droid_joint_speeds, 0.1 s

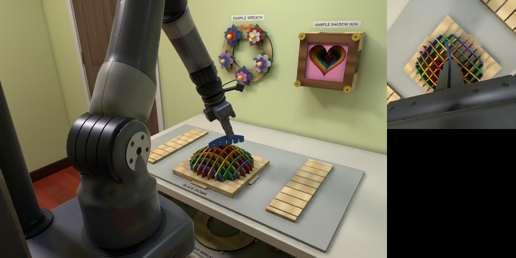R joints -14 36 100 -30 31 69, 520 58 153, 32 -19 -93, -50 -86 0, 2. Torso joints 575. Base. Camera -180 -404 518, 69 61 -38, 64 -76 -5

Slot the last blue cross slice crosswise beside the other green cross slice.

[-0.25, -0.02, -0.06, 0.29, -0.08, -0.69, 1.00, 0.000, 0.000, 0.000, 0.00]
